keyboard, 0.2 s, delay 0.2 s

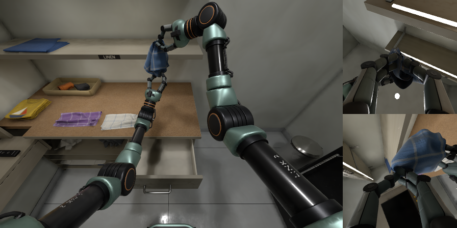R -48 179 607, -74 42 52, 23 89 -39, 0, tips 0 -8 145, 12 1 147, -12 2 146. L -61 338 625, 31 -64 70, -91 0 41, 13, tips 0 17 146, 12 -13 146, -12 -13 146. Base. Head 0 45. Camera 1490, 0 71 70, 100 0 0

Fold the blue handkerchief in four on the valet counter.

L> a3 r1 w2 z17 thumb 0 4 0 index 0 -5 0 middle 0 -5 0
